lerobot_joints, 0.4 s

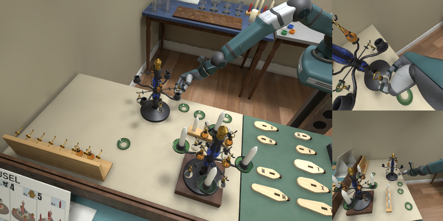R joints -39 61 75 -3 97, 637 515 113, 12 87 -48, 79 -38 -48, 13, tips 15 27 124, 15 64 125, 6 45 62. Torso joints 651. Base. Camera 382 1228 785, 27 -62 -73, -88 -47 8
{"j1.pos": -39.4, "j2.pos": 60.8, "j3.pos": 75.2, "j4.pos": -3.3, "j5.pos": 97.4, "grip.pos": 13, "thumb_x.pos": 14.8, "thumb_y.pos": 26.6, "thumb_z.pos": 124.2, "index_x.pos": 15.1, "index_y.pos": 64.2, "index_z.pos": 125.2, "middle_x.pos": 6.1, "middle_y.pos": 44.6, "middle_z.pos": 62.4, "t1.pos": 651.4, "forward.pos": 0.0, "left.pos": 0.0, "turn_left.pos": 0.0}

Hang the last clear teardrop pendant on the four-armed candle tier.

{"j1.pos": -39.7, "j2.pos": 63.7, "j3.pos": 69.9, "j4.pos": -1.0, "j5.pos": 98.6, "grip.pos": 0, "thumb_x.pos": 16.0, "thumb_y.pos": 34.0, "thumb_z.pos": 122.2, "index_x.pos": 16.1, "index_y.pos": 56.6, "index_z.pos": 123.3, "middle_x.pos": 6.0, "middle_y.pos": 44.7, "middle_z.pos": 62.5, "t1.pos": 651.4, "forward.pos": 0.0, "left.pos": 0.0, "turn_left.pos": 0.0}
